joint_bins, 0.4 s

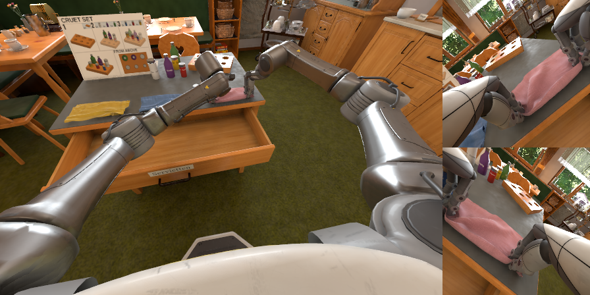R joints 65 54 -51 70 -114 60 -159, 785 -264 821, 2 0 -100, 99 13 2, 0, tips 17 40 136, 26 52 135, 9 53 136, -11 51 131. L joints 70 10 -53 73 28 -85 62, 769 -78 822, 2 0 -100, -100 3 -2, 0, tips 17 -41 135, 26 -53 135, 8 -53 136, -11 -52 131. Torso joints 561. Base. Camera 130 -14 1252, 61 -10 -79, -17 -99 0

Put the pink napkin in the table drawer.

132 132 129 132 131 134 129 0 128 128 128 128 128 128 128 128 128 128 128 128 132 129 132 132 130 121 127 0 128 128 128 128 128 128 128 128 128 128 128 128 128 128 128 128
